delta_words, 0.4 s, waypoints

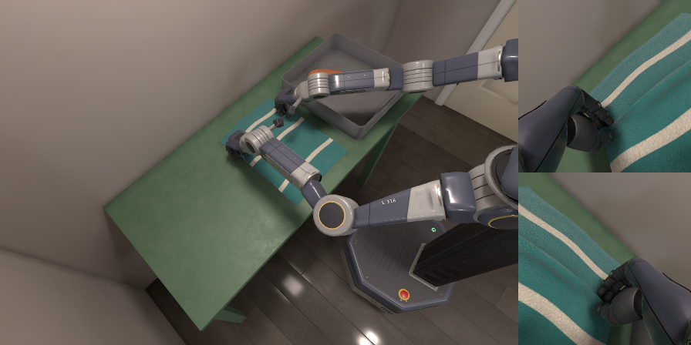R 28 870 729, -3 100 2, -77 -3 64, 9, tips 14 35 125, 21 60 125, 4 57 126, -12 56 122, -28 57 109. L -124 870 568, -3 100 3, 67 4 -74, 6, tips 14 -35 125, 22 -56 127, 4 -57 126, -13 -56 122, -28 -57 110. Base. Camera 1707, -7 87 48, 100 8 0

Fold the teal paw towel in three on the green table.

R right 5 down 4 near 2 tipaway 0 close 9t501508500i500492501m500493499r500491500l500492500 L right 3 down 4 near 5 tipaway 0 close 6t501490499i499510497m500508500r500509500l500509500 B500500500
